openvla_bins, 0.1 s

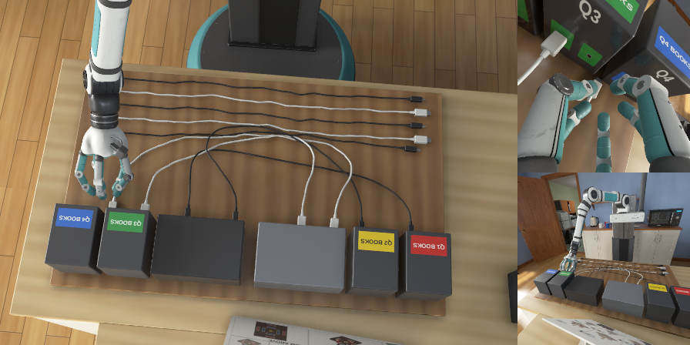R -344 37 1409, -6 94 35, -93 -18 31, 38, tips 0 -26 146, 26 -8 147, 16 23 146, -16 22 146, -25 -8 147. Base. Camera 1412, 0 -31 -95

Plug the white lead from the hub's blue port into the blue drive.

130 130 132 132 128 128 52 128 129 128 127 128 127 128 128 128 128 128 128 129 128 127 128 128 128
